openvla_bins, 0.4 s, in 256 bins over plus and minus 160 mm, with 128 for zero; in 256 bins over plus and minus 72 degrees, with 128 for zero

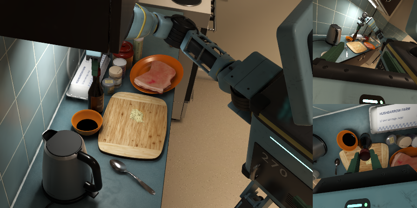R -209 -120 1242, -14 73 67, 7 -67 74, 28. L 234 227 706, -50 -58 64, 85 -46 24, 110. Camera 992, 12 -73 -68

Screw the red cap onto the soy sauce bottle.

129 129 129 121 169 167 3 128 128 128 128 128 128 255
